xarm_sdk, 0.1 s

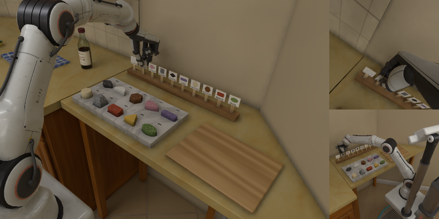R 812 248 90, 6 0 -100, 100 -4 6, 1, tips 21 55 177, 34 76 178, 9 77 178, -14 57 93, -30 56 83. Base. Camera -27 -471 604, 67 46 -58, 59 -80 4
arm.set_servo_cartesian([811.9, 248.0, 90.4, 176.7, -0.1, 87.7])
arm.set_gripper_position(5)
arm.move_thumb(21.2, 54.8, 176.6)
arm.move_index(33.5, 76.4, 178.2)
arm.move_middle(9.0, 77.2, 178.1)
arm.move_ring(-13.7, 57.4, 92.5)
arm.move_little(-30.1, 55.9, 83.4)
base.move(0.0, 0.0, 0.0)

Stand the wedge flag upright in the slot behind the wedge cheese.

arm.set_servo_cartesian([811.6, 247.4, 95.0, 176.7, -0.1, 87.7])
arm.set_gripper_position(0)
arm.move_thumb(22.1, 64.9, 173.2)
arm.move_index(32.8, 73.1, 176.4)
arm.move_middle(8.9, 73.2, 175.5)
arm.move_ring(-13.7, 57.4, 88.6)
arm.move_little(-29.1, 56.9, 79.4)
base.move(-0.1, -0.1, 0.0)
